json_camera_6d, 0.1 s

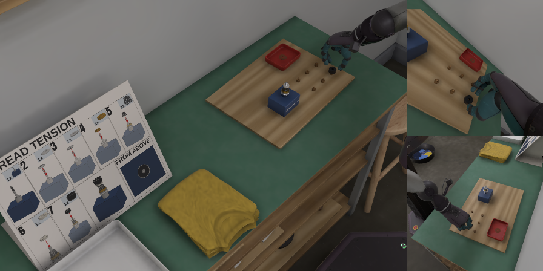R 415 -229 1681, 1 65 76, -74 -51 44, 30, tips 15 24 124, 24 69 125, 6 69 125, -10 40 66, -21 39 59. Base. Camera 1186, 0 -65 -76
{"arm": {"position": [0.415, -0.229, 1.681], "rotation": [-0.670, 0.569, -0.477, -0.743, -0.506, 0.438], "gripper": 0.030, "thumb": [0.015, 0.024, 0.124], "index": [0.024, 0.069, 0.125], "middle": [0.006, 0.069, 0.125], "ring": [-0.010, 0.040, 0.066], "little": [-0.021, 0.039, 0.059]}, "base": [0.000, 0.000, 0.000]}

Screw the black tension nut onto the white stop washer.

{"arm": {"position": [0.415, -0.227, 1.682], "rotation": [-0.671, 0.568, -0.477, -0.742, -0.507, 0.439], "gripper": 0.030, "thumb": [0.015, 0.024, 0.124], "index": [0.024, 0.069, 0.125], "middle": [0.006, 0.069, 0.125], "ring": [-0.010, 0.040, 0.066], "little": [-0.021, 0.039, 0.058]}, "base": [0.000, 0.000, 0.000]}
